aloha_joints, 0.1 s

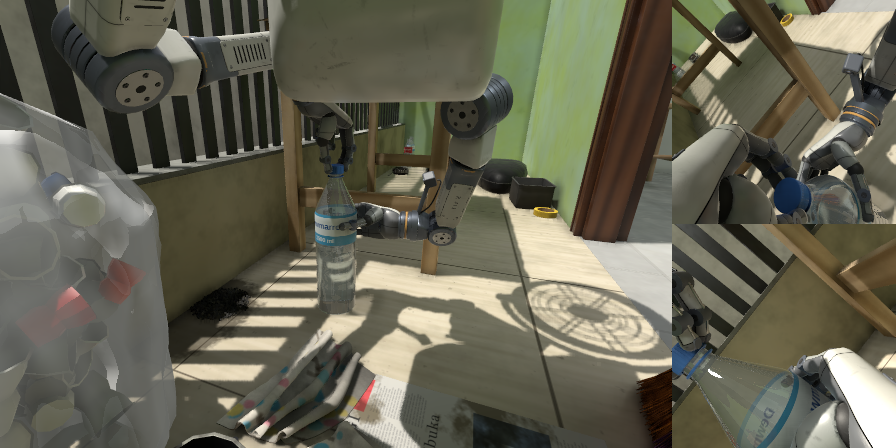R joints -37 -2 32 56 144 -83 -63, 155 -219 209, 68 74 0, 74 -68 1, 76, tips 15 2 125, 21 92 126, 4 93 125, -13 92 121, -28 92 108. L joints 47 -9 -91 100 52 -66 -5, 155 -220 323, 0 2 -100, 33 94 2, 25, tips 16 -27 124, 24 -67 125, 6 -66 125, -10 -40 59, -21 -39 53. Torso joints 55. Camera -92 381 427, 36 -87 -33, -93 -38 -1
[0.827, -0.155, -1.582, 1.748, 0.907, -1.157, -0.083, 0.26, 0.016, -0.027, 0.124, 0.024, -0.067, 0.125, 0.006, -0.066, 0.125, -0.010, -0.040, 0.059, -0.021, -0.039, 0.053, -0.652, -0.030, 0.564, 0.978, 2.510, -1.442, -1.101, 0.79, 0.015, 0.002, 0.125, 0.021, 0.092, 0.126, 0.004, 0.093, 0.125, -0.013, 0.092, 0.121, -0.028, 0.092, 0.108, 0.055]

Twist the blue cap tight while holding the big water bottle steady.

[0.900, -0.229, -1.558, 1.563, 1.260, -1.185, -0.593, 0.10, 0.016, -0.049, 0.117, 0.023, -0.056, 0.122, 0.006, -0.056, 0.121, -0.010, -0.041, 0.058, -0.021, -0.040, 0.052, -0.657, -0.032, 0.563, 0.988, 2.509, -1.438, -1.094, 0.63, 0.015, 0.018, 0.125, 0.020, 0.084, 0.126, 0.004, 0.089, 0.125, -0.012, 0.090, 0.122, -0.028, 0.091, 0.109, 0.054]
